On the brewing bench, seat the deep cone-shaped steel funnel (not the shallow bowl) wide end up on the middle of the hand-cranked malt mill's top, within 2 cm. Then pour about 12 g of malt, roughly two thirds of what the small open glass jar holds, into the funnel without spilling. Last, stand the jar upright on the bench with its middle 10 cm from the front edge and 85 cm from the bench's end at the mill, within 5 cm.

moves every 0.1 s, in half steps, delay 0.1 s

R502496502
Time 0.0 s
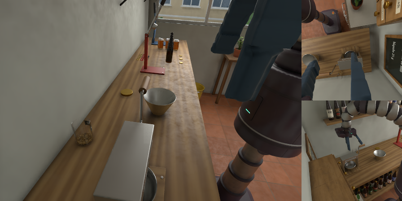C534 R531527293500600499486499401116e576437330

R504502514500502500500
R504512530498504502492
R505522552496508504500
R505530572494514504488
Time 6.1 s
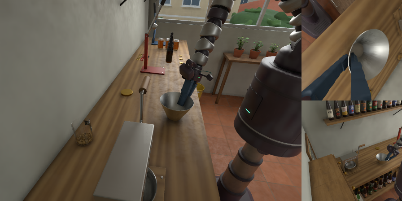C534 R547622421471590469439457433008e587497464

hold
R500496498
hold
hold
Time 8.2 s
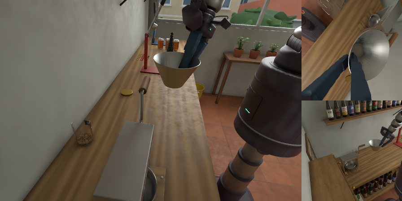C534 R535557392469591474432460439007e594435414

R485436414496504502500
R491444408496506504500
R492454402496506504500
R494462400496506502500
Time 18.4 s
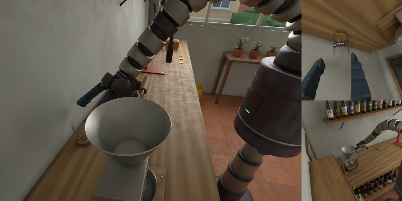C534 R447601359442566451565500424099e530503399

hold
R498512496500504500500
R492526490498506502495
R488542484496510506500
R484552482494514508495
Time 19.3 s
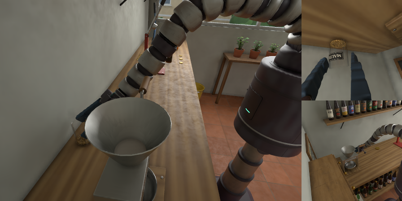C534 R441618353433560456554500416086e527524394

R480522496498514504500
R486516498500510504500
R494508498500506502500
R498500498500504502497
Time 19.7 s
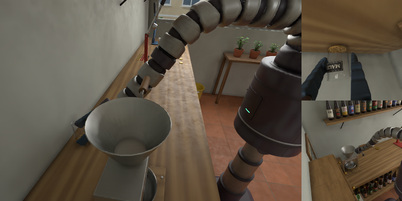C534 R437624352428558461548500412086e527530391

hold
R502496502500500500460
R504496500500500500460
R504498500500500500460
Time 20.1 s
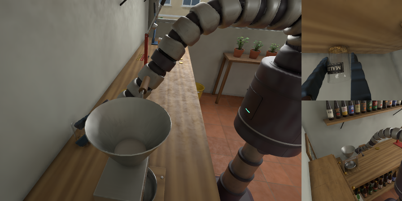C534 R436624352428558462547500412070e527530390

R502498498500500500490
R502498500500500500490
R502498500500500500490
hold
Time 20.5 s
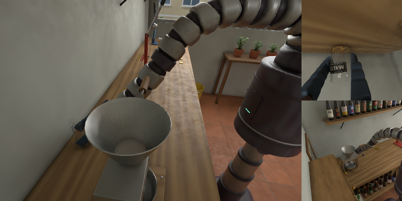C534 R436624352428558462547500411069e527530390

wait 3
R508482504
R514464512496500498500
R527446534492498494500
R537436555486494492500
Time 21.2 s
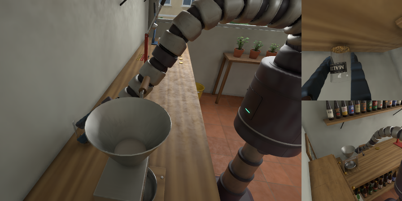C534 R439618356428558461546497411069e528523393

R543430563482494490500
R545426561482494490500
R545416551482494490500
R543410541482496490500
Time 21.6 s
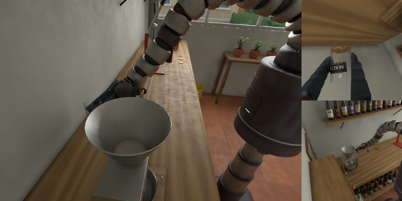C534 R449602369433556452547482414069e532507407

R538404527482498490500
R534400517482498492500
R532396503482498492500
R532392495482502492500
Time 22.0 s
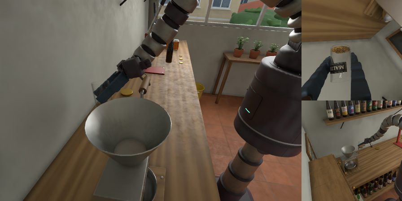C534 R457581373436553445545468417069e538489412

R530396486482502492500
R524392476482504494500
R521396468482506496500
R521400460482506494500
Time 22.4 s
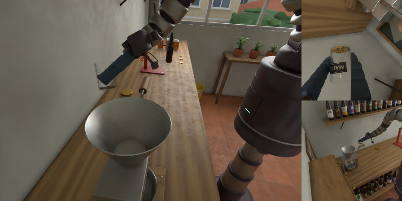C534 R463560369435549441539455420069e546472408

R519400454482508494500
R521404448480510494500
R519404438480510494500
R517412432480512492500
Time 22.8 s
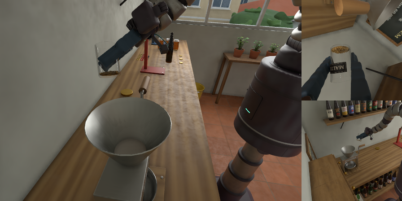C534 R467539357433544440530442424069e555458398

R517418428478514492500
R517426422476516492500
R517430418474518490500
R521442412472518488500e535474455
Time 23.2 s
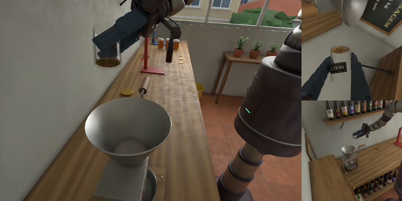C534 R470524341428538442516427433069e564448387

R521454414472518488500e529484454
R519464416472518488500e525490444
R519480422474518488500e519498438
R519490426474518488500
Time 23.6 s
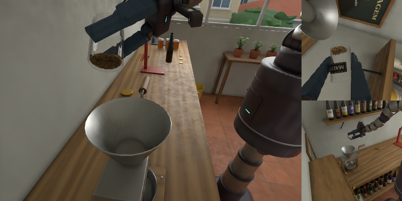C534 R474517322423532446500414449069e571446374

R519498428474516486500
R519506432474516486500
R519514434472516486500
R519520436472516486500
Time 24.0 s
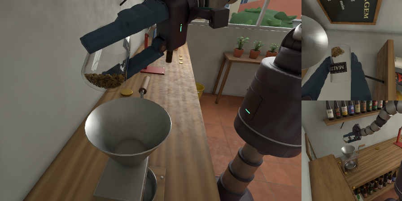C534 R477520306419529449485406470069e573449360

R519522440472516486500
R519522446472516488500
R517522452476514488500
R515522462480510490500
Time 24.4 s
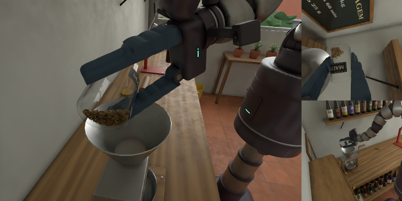C534 R480526293416527454473404492069e574455347

R512514474486506492500
R510508484492504494500
R506498494496502498500
hold
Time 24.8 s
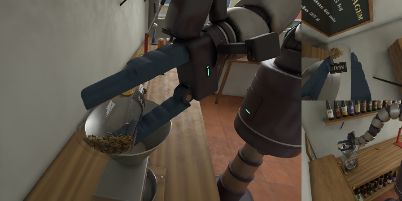C534 R482529288415527455469405500069e574457343

R504494502498500500500
hold
hold
hold
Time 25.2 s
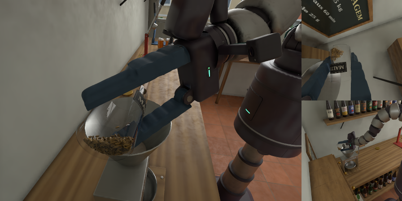C534 R482529288415527455469405501069e574458343

hold
hold
hold
R502494508494502500500
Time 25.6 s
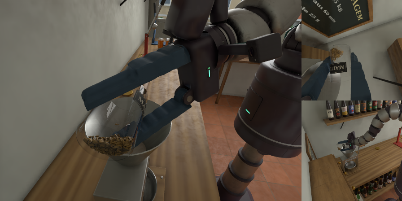C534 R482529288415527455469405501069e574458343

R500494512486504500500
R502494514480504500500
R502494516476504500500
R500490518474504500500
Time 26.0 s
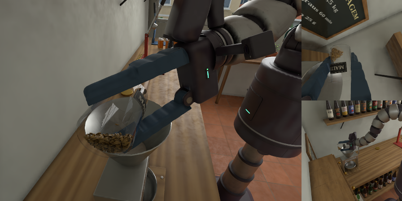C534 R481529291413520455470406516069e570461348

R502492516476502500500
R504494514480502502500
R504494514482502502500
R502492512482502500500
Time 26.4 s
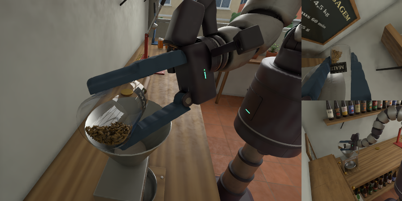C534 R482528294412512454471409531069e566466353

R498492512484502494500
R494496512488502486500
R492500508492502478500
R492504506494504474500
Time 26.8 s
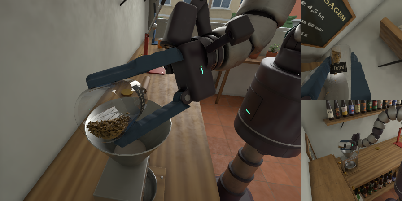C534 R480528296413516454464416540069e565465358

R494502506494504472500
R494500508492504472500
R494498510490506474500
R494500510488508476500
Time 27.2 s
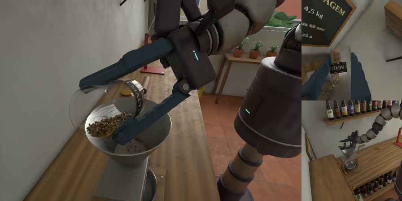C534 R477530297416531456449428547069e565459362

R496504508490508476500
R496502506492506482500
R498494506494504492500
R508494502502498506500
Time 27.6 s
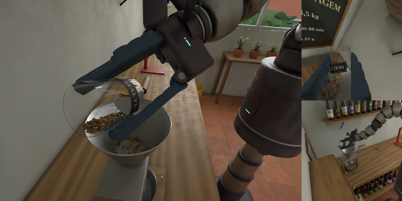C534 R476531298418539457442438554069e565457364

R512490498508494518500
R514488494510492524500
R512486496510492526500
R512488498508494524500
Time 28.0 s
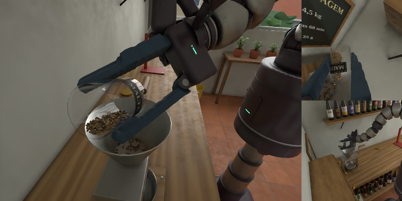C534 R478530297415529456451425545069e565460362

R514488496506496524500
R512486496506496526500
R512488498506496524500
R510490500504498518500
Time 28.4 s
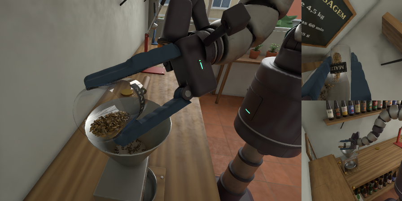C534 R480528296412515454465415539069e565465358

R510492500502498514500
hold
R502496502500500502500
hold
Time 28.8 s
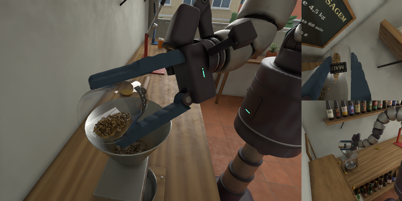C534 R481528296412510454470413538069e565468356

hold
hold
hold
R502494504
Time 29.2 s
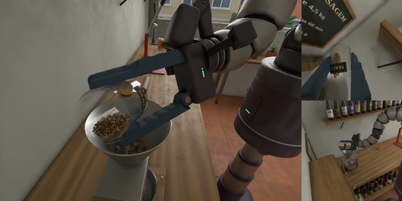C534 R481528295412510454470412538069e565468356

R502492506
hold
R504494504
hold
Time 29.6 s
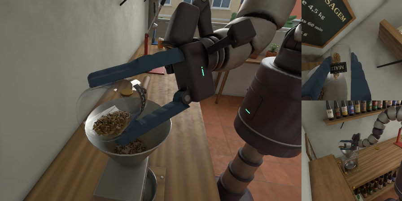C534 R481527296412510454470413538069e565467356

hold
hold
hold
hold
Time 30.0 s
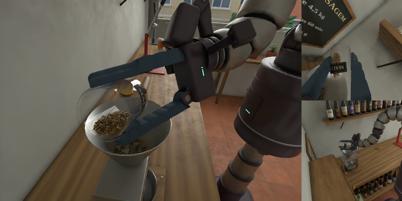C534 R481527296412510454470412538069e565467356

hold
R500496502498500494500
R496500502498502488500
R494502504496502482500
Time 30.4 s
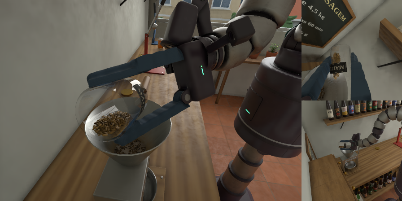C534 R480528296412514454466414539069e565466357

R494504506494504476500
R496504506494504474500
R496500506492504476500
R492498508490506476500
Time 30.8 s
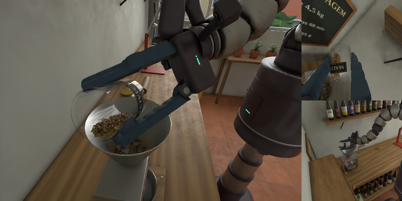C534 R478530297415527456453424544069e565461361

R494498510490506476500
R498502508492506478500
R498500508494504486500
R502494504500500502500
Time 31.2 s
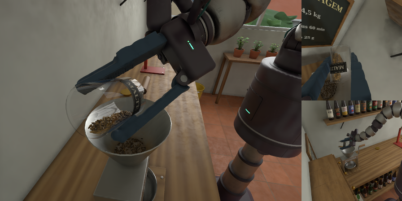C534 R476531298418537457444435551069e565457363

R510490498506496516500
R512488496508494522500
R514488496508494524500
R514488498506494524500
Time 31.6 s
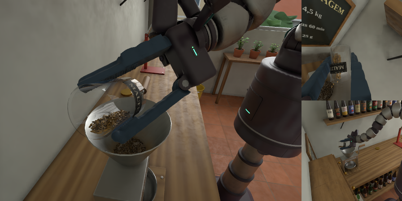C534 R478530297415528456452424544069e565460361

R514488496506494524500
R512486496506496524500
R512490498506498522500
R510492500504498518500
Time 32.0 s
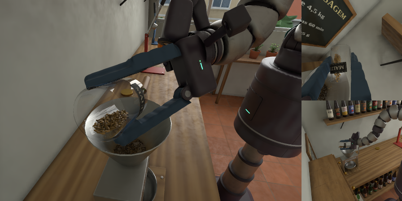C534 R480528296412515454466414539069e565466357

R506492500502498512500
R504494502
hold
hold
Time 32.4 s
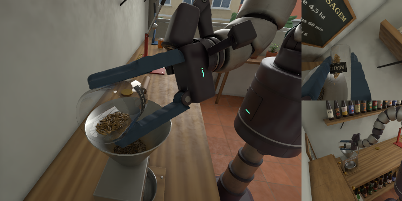C534 R481528296412511454470412537069e565467356

hold
hold
hold
hold
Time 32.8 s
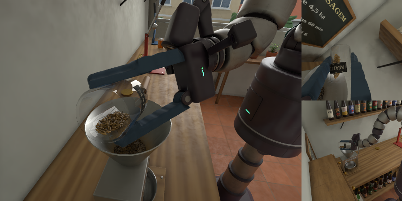C534 R481528296412511454470412537069e565467356

R500498504498502496500
R498500504496502488500
R494500506494502482500
R494502508494502476500
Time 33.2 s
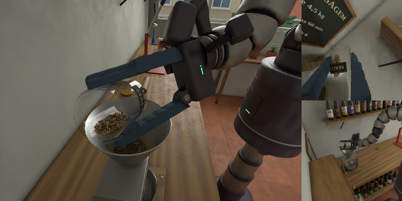C534 R480528296412516455464416540069e565465358

R494502506492504474500
R494500506492506476500
R494498508492506476500
R496498508492504478500
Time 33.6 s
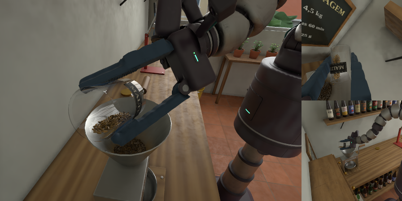C534 R477530297415530456450426546069e565460362

R502498506494502488500
R504496502500500502500
R508492498504498514500
R512490498506496520500
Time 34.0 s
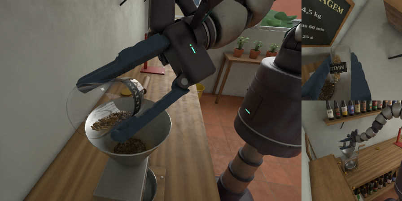C534 R477530297415530456450427547069e565460362

R514488498508494524500
R512486498508494526500
R512486496506496524500
R512490498504498520500e494528488
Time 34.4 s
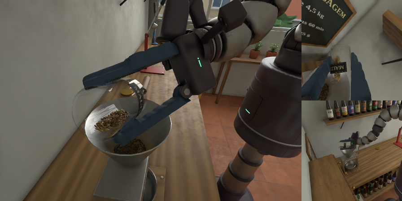C534 R480528296413517455463416540069e565465359

R510492500504498516500e494522490
R508492500502498512500
hold
R502496502500500502500
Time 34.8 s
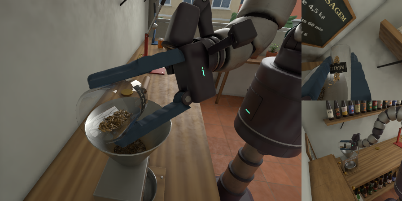C534 R481528296412511454470412537069e564468357

hold
hold
hold
hold
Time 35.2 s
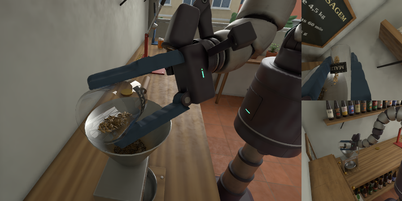C534 R481528296412510454470412537069e564468357

hold
hold
hold
hold
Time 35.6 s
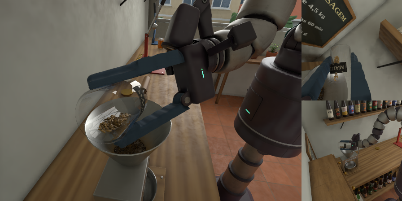C534 R481528296412510454470412537069e564468357

hold
hold
hold
hold
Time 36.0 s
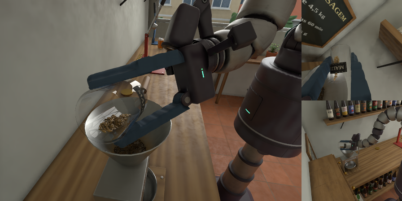C534 R481528296412510454470412537069e564468357

hold
hold
hold
R504494498506498500500
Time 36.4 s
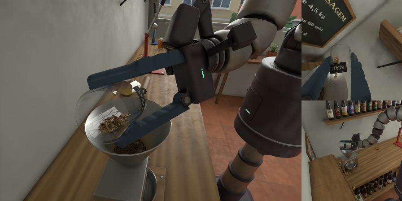C534 R481528296412510454470412537069e564468357

R504496494514498500500
R504498488522496498500
R506502482530494498500
R508500482534494497500
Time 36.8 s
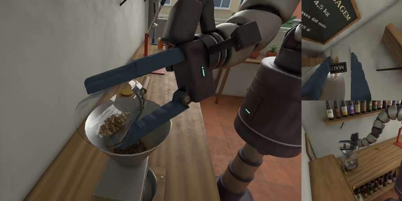C534 R481528292414519453469407521069e568462352

R508498482534494499500
R508492482534492499500
R508490486536492501500
R510486496534490503500
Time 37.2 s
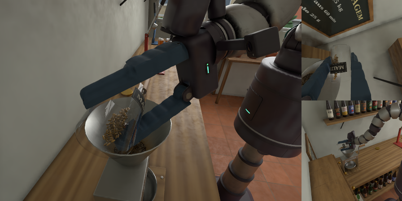C534 R482529288416532455468406493069e575455343

R510480510532490505500
R505466540532490507500
R503454568530488510500
R497448590526488510500
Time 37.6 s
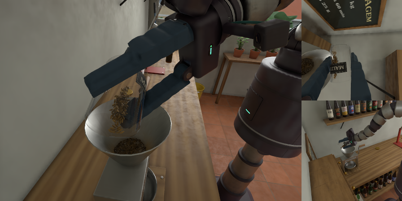C534 R483522295418538457475409467069e581446346

R496454600524490508500
R494468604524490510500
R492478606524490510500
R488492608524494508500
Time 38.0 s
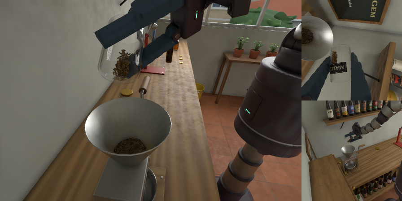C534 R481516318419541458485416448069e581439365

R488500610524498508500
R488510610524506508500
R488518610524514506500
R490530608524520506500
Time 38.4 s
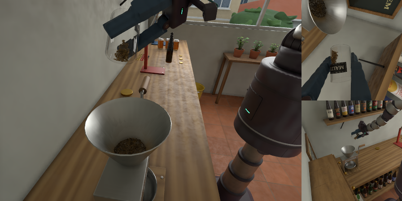C534 R478519342416544467487426434069e581439373

R492538606526522504500
R496544608526524502500
R496546604524524502500
R500550600526522502500
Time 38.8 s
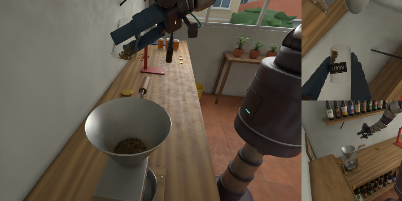C534 R476530365412546489478439424069e581446363

R502554596526522500500
R508558596524522496500
R512562594524522494500
R515564592524522494500
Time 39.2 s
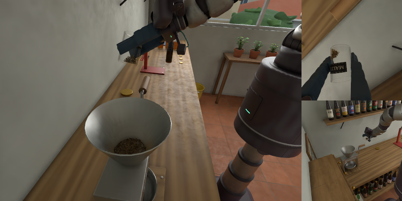C534 R477543385413549510465455418069e577461353

R519566590524522494500
R523568588524520492500
R527568586522520490500e482580480
R533570583522520488500e476566492
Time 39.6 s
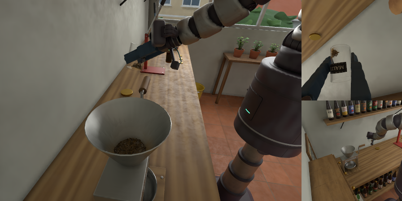C534 R480559404419550531451472418069e573480347

R537572579520518486500
R543574577520518484500
R545568573518520484500e484560504
R553570571514522484500
